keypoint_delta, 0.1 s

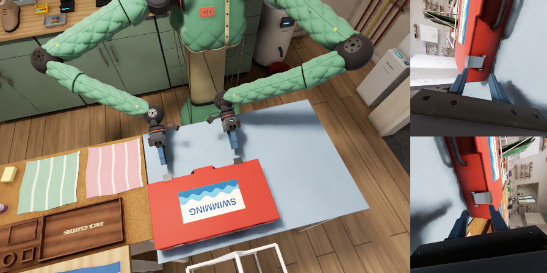R -202 918 388, 21 41 -89, 9 -91 -40, 45. L 102 917 459, 20 41 -89, -9 91 40, 45. Base. Camera 1836, -3 87 49, 100 3 0

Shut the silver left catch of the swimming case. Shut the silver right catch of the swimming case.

R492480512496521515500503497 L501480514498520515502502498 B500500500
